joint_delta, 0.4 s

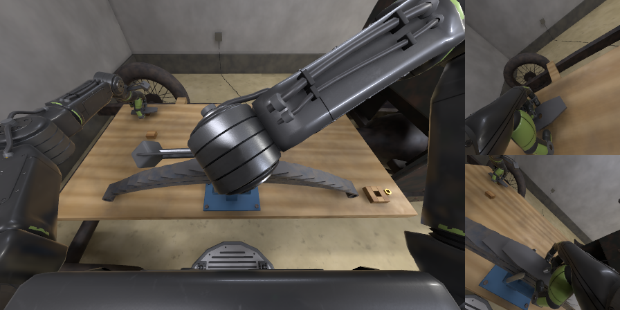R joints 125 11 -91 133 88 -94 121, 297 3 164, 2 -6 -100, 100 0 2, 23, tips 16 21 106, 16 74 107, 6 45 63, -10 43 56, -22 42 51. L joints 84 37 -90 39 80 -48 16, 704 409 11, 0 0 -100, -98 -18 0, 33, tips 15 -14 109, 15 -80 110, 6 -43 74, -10 -40 66, -21 -39 59. Torso joints 305. Base. Head 0 52. Camera 98 2 467, 61 0 -79, 0 -100 0

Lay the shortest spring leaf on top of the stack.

R496499496501498502500505t498496501i499504501m500500500r500499500l501500500 L500499500499500500499488t502491497i502507498m500500500r500500500l500500500
